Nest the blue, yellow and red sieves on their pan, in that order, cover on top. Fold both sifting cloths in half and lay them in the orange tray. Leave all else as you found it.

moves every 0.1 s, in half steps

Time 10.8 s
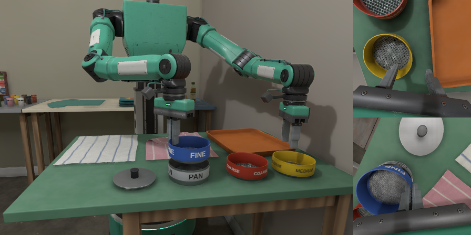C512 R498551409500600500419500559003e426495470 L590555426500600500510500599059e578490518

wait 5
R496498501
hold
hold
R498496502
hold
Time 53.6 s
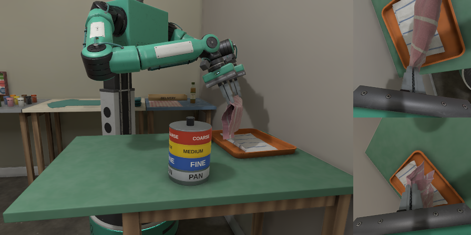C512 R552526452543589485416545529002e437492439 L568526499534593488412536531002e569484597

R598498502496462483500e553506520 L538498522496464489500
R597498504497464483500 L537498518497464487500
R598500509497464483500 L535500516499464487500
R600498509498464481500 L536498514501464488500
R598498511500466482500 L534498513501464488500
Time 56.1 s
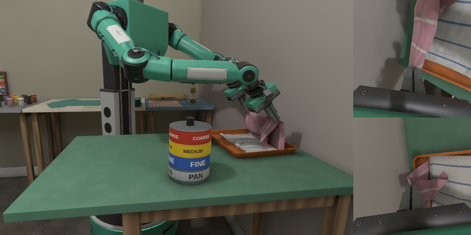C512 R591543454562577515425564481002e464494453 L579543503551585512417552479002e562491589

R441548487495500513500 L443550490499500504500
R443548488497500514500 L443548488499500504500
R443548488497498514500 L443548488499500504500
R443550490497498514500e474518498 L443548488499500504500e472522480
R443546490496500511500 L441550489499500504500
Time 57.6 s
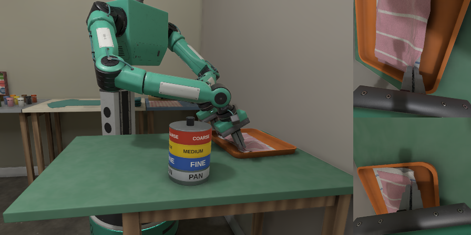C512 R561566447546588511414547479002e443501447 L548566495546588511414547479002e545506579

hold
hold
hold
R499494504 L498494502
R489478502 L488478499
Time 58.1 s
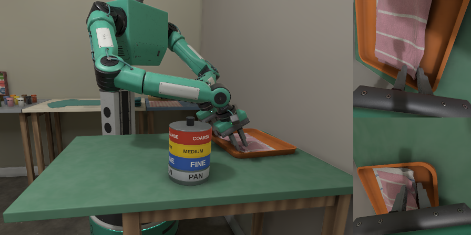C512 R560566447546588512414547479022e443501447 L548566495546588511414547479022e545506579

R478458497498500500503 L476460497
R467442493 L466444495500500500503
R459434491500500500516 L459434493500498500517e501480478
R451424490 L451426490
R445420490500500500516 L447422489500500500516
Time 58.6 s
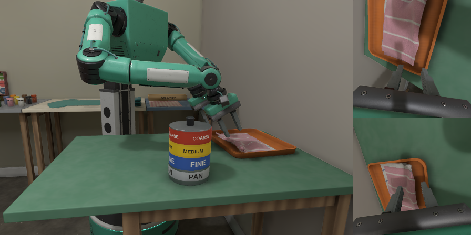C512 R550549444546588511415547479051e433495440 L538550493546588511414547479050e545502575

R445422490 L443422488
R449428491502500500510 L447428491500500500510e491472463
R457438493 L455438490e502460464
R464452494500498502504 L465450492500500500505e509450465
R474464497 L474464497e510454471
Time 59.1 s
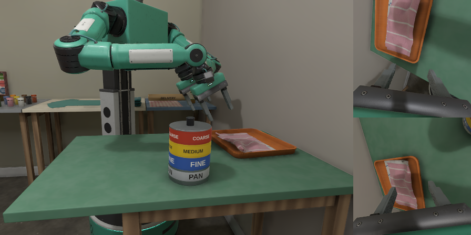C512 R538533441546588511414547478070e420487433 L526533490546588511415547479070e544494566

R482474498 L484476501e508466481
L491488502e504482489
R497494503 L496494501
hold
hold
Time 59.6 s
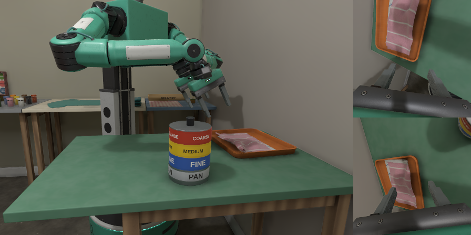C512 R536531441545588511414547478070e418485432 L524531489546588511415547479070e546489564

R512518509500500500491 L516518512498500508490e519492514
R529540516500500500475 L533540519497500516474e543480530
R546560524 L551560527493500521500e558474545
R553570528500502500487 L559572531493500525486e553494560
R553572528 L558574533493500525500
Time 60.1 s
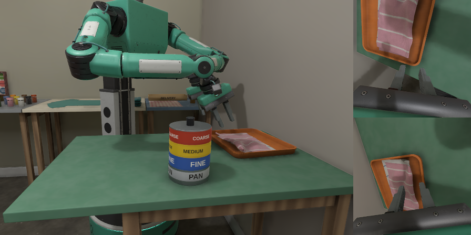C512 R546545445545588512414547479032e426491436 L535546495531595507408532477030e556486573

R548566525498500500496 L553568530495500523496
R537558520 L542560523497500516500
R528548514 L534552515496500509500
R519536508 L520540510
R511522504 L515526507
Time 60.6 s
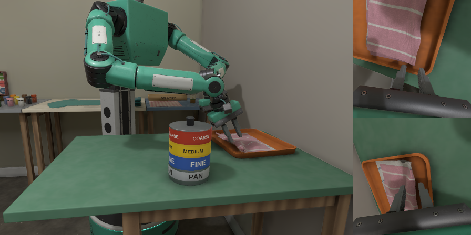C512 R555559449545588511414547478028e437498443 L544560499520598505405521477026e559493585

R503510505 L505512505
hold
L500498502
hold
R502500502500500500504
R510512502 L501504504501500496500
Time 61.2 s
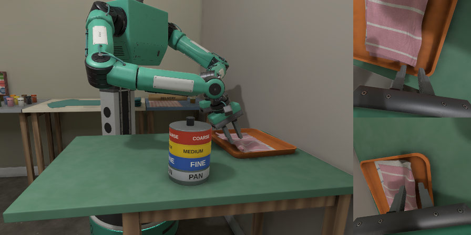C512 R555560449545588511414547479030e437499443 L545561499520598505405521476026e559493585

R516524501 L501508504502500492500
R518528504 L501512506502500490500
R514524503 L503512507503500488500
R507512504 L503516507502500490500
L505520507502500492500
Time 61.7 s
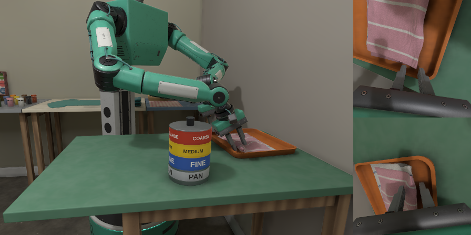C512 R559566449545588511414547479032e442501446 L546565500529596507407529477026e557494584

L505520505
L505518503
R499498504 L503510503
hold
hold
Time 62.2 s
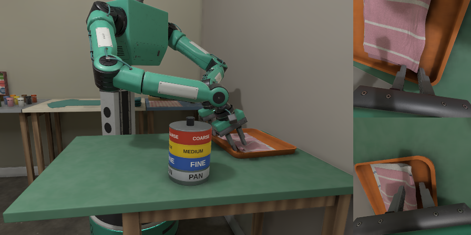C512 R559566449545588511414547479032e442501446 L547569500530595507408531477026e556496584

R500496502500500500468 L497498503500500500474
hold
hold
hold
hold
hold
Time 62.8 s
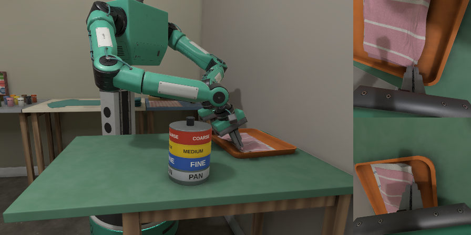C512 R559566449545588511414547479002e442501446 L547568500530595507408531477002e556496584

R497488503 L498484500501500496500e502488490
R495476503 L496468499502500492500e505480485
R494466501 L494456499502500490500
R492462500 L492454498502500490500
R491458502 L490454498502500490500
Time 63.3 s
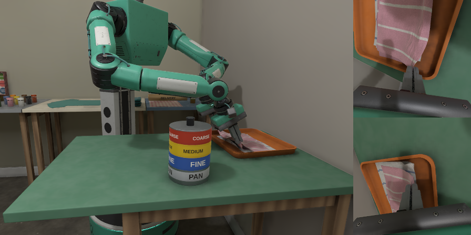C512 R558560449545588511414547479002e440499444 L545561500536593508410537478002e557492581

R489456502e490492492 L488454499502500490500
R486458499 L488456499502500492500
R488464499 L488464499502500492500
R494476501 L492478500
hold
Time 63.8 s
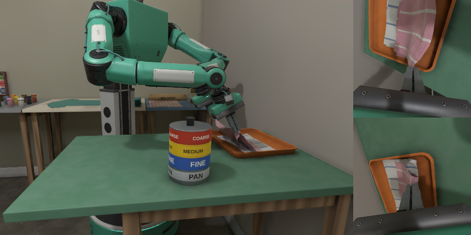C512 R555551448545588511414547479002e437496441 L543551499543590510413544479002e557488577

R499498504 L501498504
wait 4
R499498504
hold
hold
hold
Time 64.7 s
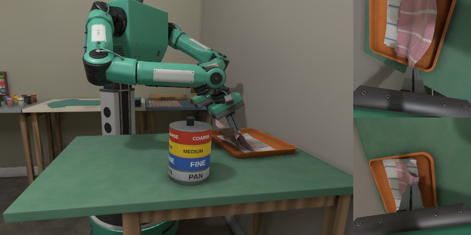C512 R555551448545588511414547479002e437496441 L543551499543590510413544479002e558488578

R489476502 L492476500
R482452498 L484454499500498498500
R480436496 L480438498
R488434499500500498500 L486434499503500497500e508466483
R505432505 L503430503e521440486
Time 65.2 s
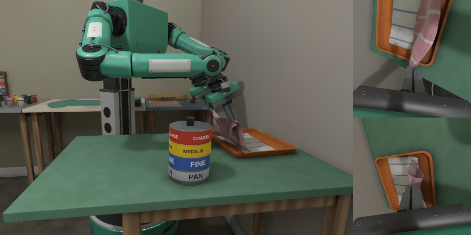C512 R552540448546588511415547479002e433492438 L540540498544589511413545478002e558484575

R523434509500500498500 L521434507500500498500e532420493
R540438513501500496500 L538440512500500498500e536418504
R550446515501500496500 L550446517e532440515
R560456517501500494500 L560456517500500498500
R565468520502500492500 L568468519501500496500
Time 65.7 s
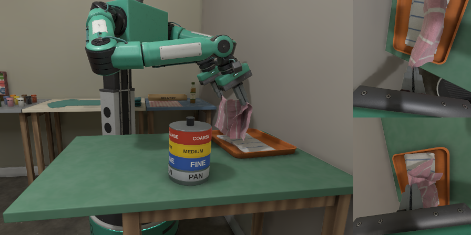C512 R563525450549586512416550479002e443487438 L550525501545588511414547479002e567467577

R569484521502500490500 L571484521
R573496520502500490500 L573496522501500496500
R573502520500500490500 L575502520
R573502522500500490500 L575504520499500496500
R569502521502500490500 L571502521
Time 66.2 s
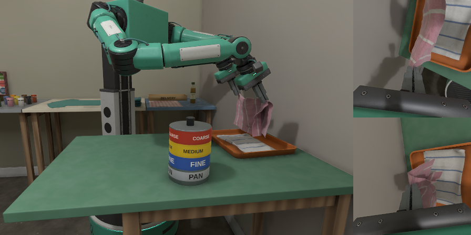C512 R582524455555582514420557480002e458488445 L570524506547587511415549479002e573464587

R562502517502502490500 L561502519501500496500e513488525
R546500514502502492500 L548502514
R530500511499500494500 L531500509
R513498505 L513498505
hold
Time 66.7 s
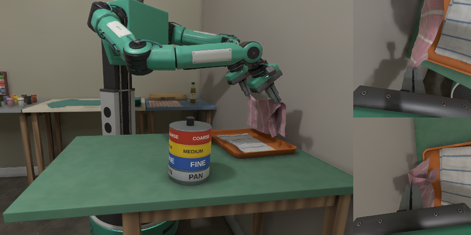C512 R594525458560579515424561481002e467488451 L581525509549587512416550479002e575462592

hold
L500498502
hold
hold
hold
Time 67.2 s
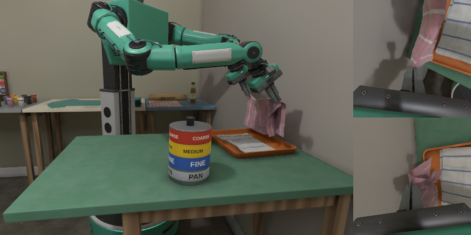C512 R594525458560579515424562481002e467487451 L581525509549587512416550479002e575462592

hold
hold
hold
hold
hold
